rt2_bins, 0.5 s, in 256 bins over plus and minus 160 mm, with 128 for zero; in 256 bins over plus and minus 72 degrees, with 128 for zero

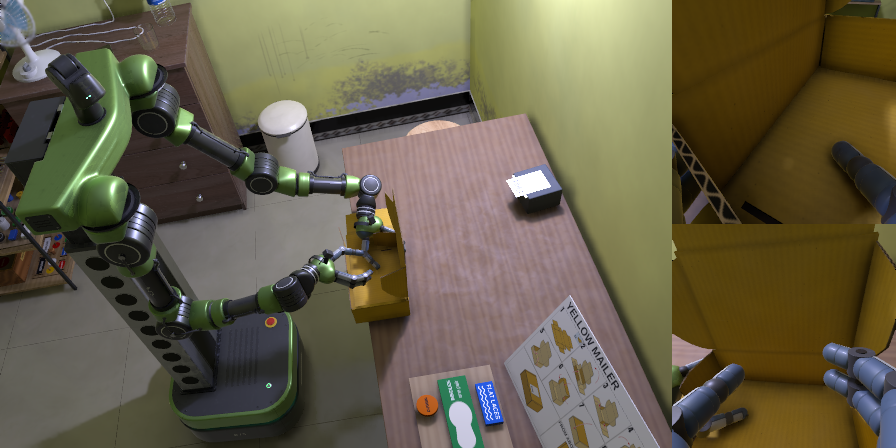R 587 -114 917, 93 21 -31, 22 -98 0, 63, tips 0 -41 146, 12 39 147, -12 40 147. L 660 1 778, 45 -81 -38, -89 -45 -9, 77, tips 0 48 145, 12 -46 147, -12 -46 146. Base. Camera 704 -1132 2339, -10 63 -77, 99 -4 -16

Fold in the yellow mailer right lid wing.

0 134 126 110 131 161 130 184 128 141 128 128 116 128 128 116 128 122 128 128 128 128 128 92 128 128 128 128 128 128 128 128 128 128 128 128
